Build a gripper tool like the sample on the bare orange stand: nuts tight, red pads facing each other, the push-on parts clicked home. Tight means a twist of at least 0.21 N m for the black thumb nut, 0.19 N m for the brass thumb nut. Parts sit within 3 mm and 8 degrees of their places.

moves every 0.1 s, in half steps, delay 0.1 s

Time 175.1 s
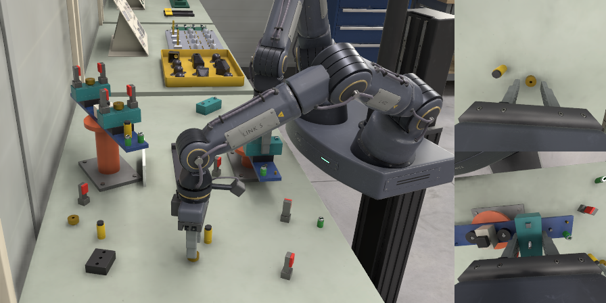C527 R529643541500600500516500401044e550526589 L489664460500600500490500400043e557569476

hold
hold
R502496501
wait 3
R502500501500500500510
R502500501500500500508
hold
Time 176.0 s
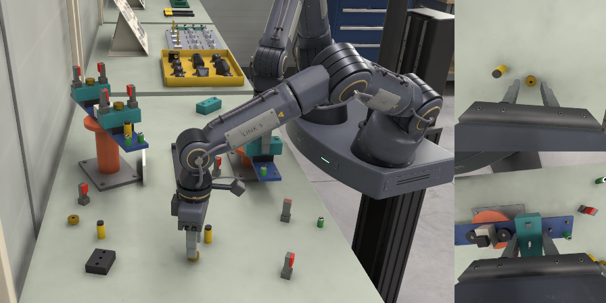C527 R529643541500600500517500401044e550526589 L489664460500600500490500400043e557569476

hold
R500488503 L502504501
R500460503 L503516500
R497434510499506502500 L503526500
R487420525499520502500 L503524500
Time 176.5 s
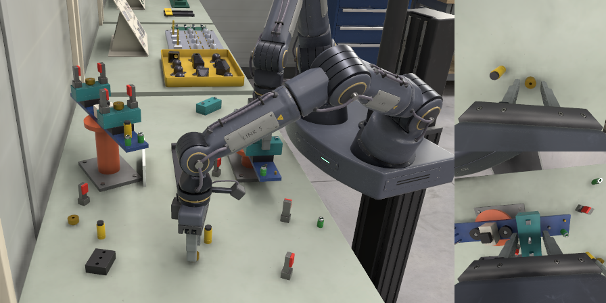C527 R529637541500600500517500401052e550525592 L489666460500600500490500400043e557570475

R474430543500532500500 L502516501500500500460
R468460556501536498500 L500506500500500500460
R460488567501536498500 L499502502499500502460
R455506573500538500500 L500498503499500502463
R452516581502538501500
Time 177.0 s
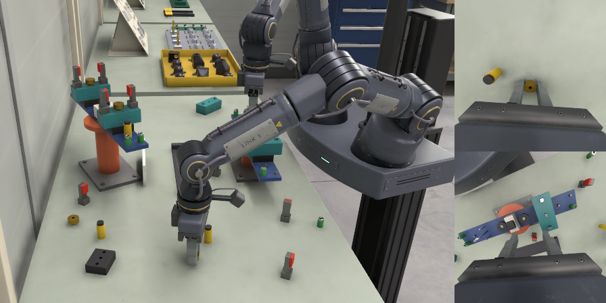C527 R520626555500600500486500401052e553520607 L489670459500600500490500400025e556572475

R450524584502536501500
R446530589500536500500 L502498501
R444532593500534500500
R445532591500534503500
R446532589500534503500
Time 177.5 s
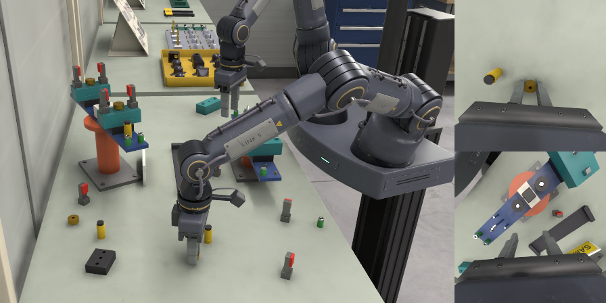C527 R505634578500600500454500411052e549520614 L489670460500600499490499400025e556572475

R446532589500532500500
R448532583500532500500
R456526572502528501500
R468518556502520501500
R480512538500514500500
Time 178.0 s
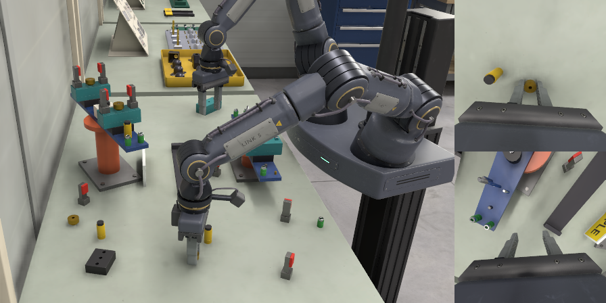C527 R491642599500600500431500428052e540523616 L489670460500600499490499400025e556572475

R490506517
hold
hold
hold
hold
hold
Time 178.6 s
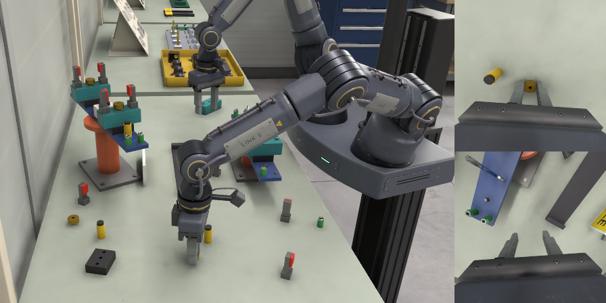C527 R489643602500600500428500431052e538524617 L489670460500600499490499400025e556572475

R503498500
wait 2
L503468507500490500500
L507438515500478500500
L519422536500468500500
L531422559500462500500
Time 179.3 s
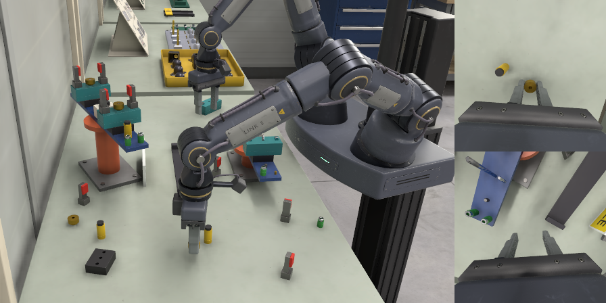C527 R489643602500600500428500431052e538524617 L490662462500600499502499400025e558567476

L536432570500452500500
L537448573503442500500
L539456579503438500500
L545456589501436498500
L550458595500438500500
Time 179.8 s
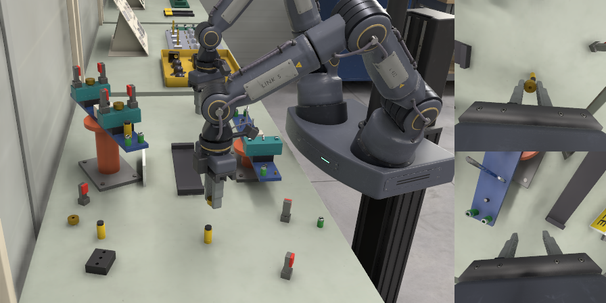C527 R489643602500600500428500431052e538524617 L500646482500600500550500414025e566547486

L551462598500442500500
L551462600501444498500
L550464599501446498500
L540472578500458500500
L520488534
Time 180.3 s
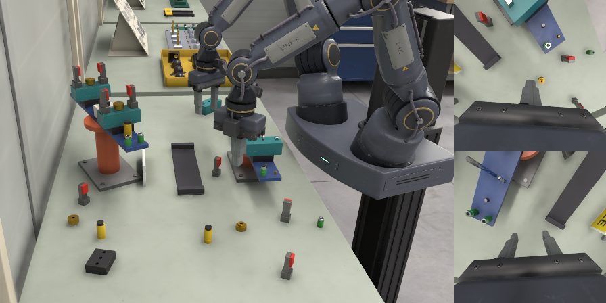C527 R489643602500600500428500431052e538524616 L513636508500600499587500450000e575532501

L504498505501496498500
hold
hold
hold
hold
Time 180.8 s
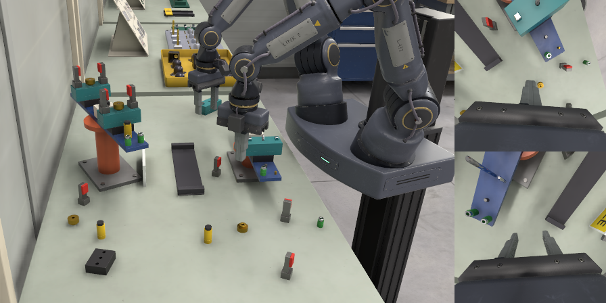C527 R489643602500600500428500431052e538524616 L514635510500600500589499454000e576530503

hold
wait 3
L502508497507520497540
L501520491513540492540
L502530487518556486540
L503534485520568480540
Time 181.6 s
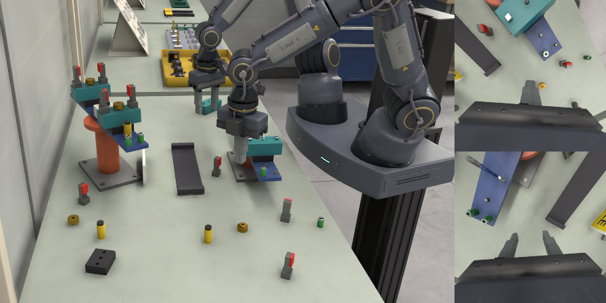C527 R489643602500600500428500431052e538524616 L514638509504600504581499442000e574533500

L504536481519576477540
L505536479516576474529
L506534477511576471500
L505534476506578470500
L503532475502576470500
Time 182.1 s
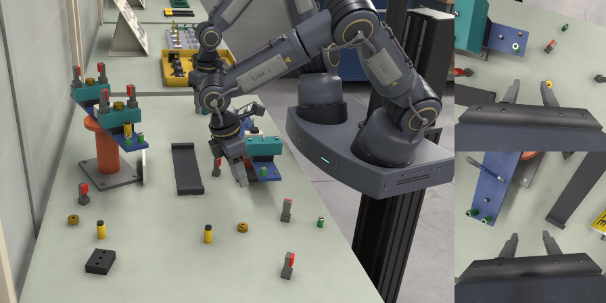C527 R489643602500600500428500431052e538524617 L514647504532594508525499403043e560548492

L503530475498576469500
L503528472492578470500
L503528472488578472500
L498530472486572475500
L495534472485564480500
